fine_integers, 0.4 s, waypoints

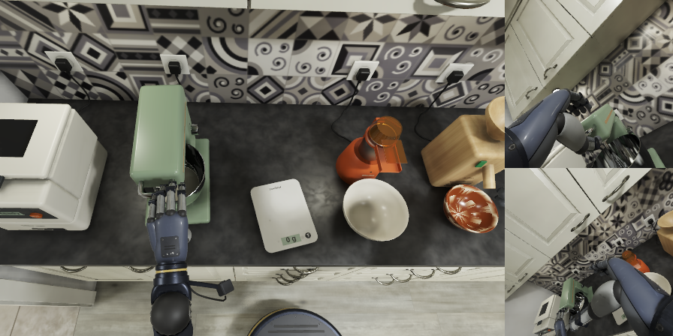R 332 -42 599, 29 93 -23, 93 -33 -15, 96, tips 15 -12 123, 21 106 124, 4 106 125, -13 107 122, -28 104 102. L 477 402 295, 86 11 -50, -50 -2 -87, 56, tips 15 -11 124, 21 -82 125, 4 -82 125, -13 -83 121, -27 -85 109. Camera 258 268 895, 45 -4 -89, 0 -100 4
33175,-4208,59855,-16810,-10544,-11846,9600,1494,-1202,12307,2111,10563,12425,394,10631,12533,-1255,10666,12163,-2813,10435,10223,47660,40150,29461,-16215,15004,-8242,5625,1487,-1113,12422,2131,-8233,12492,393,-8243,12522,-1267,-8331,12135,-2730,-8486,10892

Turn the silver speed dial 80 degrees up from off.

33208,-4225,59834,-16805,-10540,-11846,9600,1492,-1200,12307,2113,10562,12425,393,10631,12533,-1256,10666,12164,-2814,10435,10224,47708,40099,29454,-16249,15057,-8246,5637,1498,-1145,12407,2135,-8234,12495,388,-8220,12518,-1271,-8324,12139,-2693,-8411,10965
